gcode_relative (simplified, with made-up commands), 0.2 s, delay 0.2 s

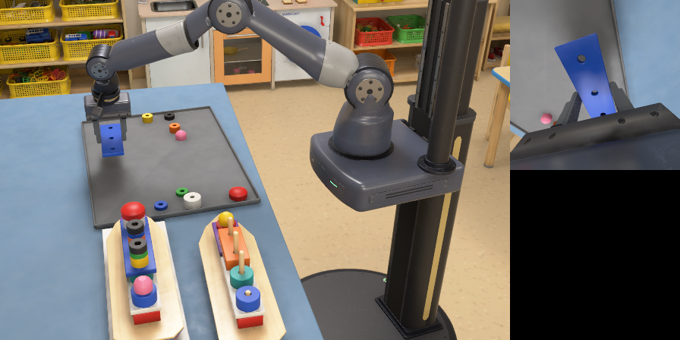R 642 -282 90, -1 -18 -98, 99 -11 1, 53. Base. Camera 794 1232 865, -29 -81 -51, -94 34 0

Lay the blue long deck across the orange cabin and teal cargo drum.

G91 G1 X-6.8 Y37.4 Z27.1 A0.3 B0.1 C-0.2 S42.1
